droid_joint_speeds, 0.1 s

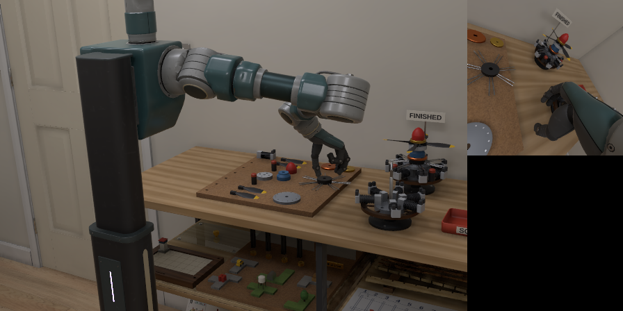R joints 46 80 -71 127 32 -81 100, 419 -345 122, -3 -2 -100, 72 -69 -1, 45, tips 15 16 125, 24 77 126, 6 77 125, -10 40 66, -21 39 60. Torso joints 779. Base. Camera -1105 -952 695, 82 49 -30, 50 -86 -5

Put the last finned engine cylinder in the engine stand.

[0.56, -0.75, -0.38, -0.40, 0.01, -0.11, -0.34, 0.53, 0.000, 0.000, 0.000, 0.000, 0.000, 0.000, 0.000, 0.000, 0.000, 0.000, 0.000, 0.000, 0.000, 0.000, 0.000, -0.004, 0.000, 0.000, 0.00]
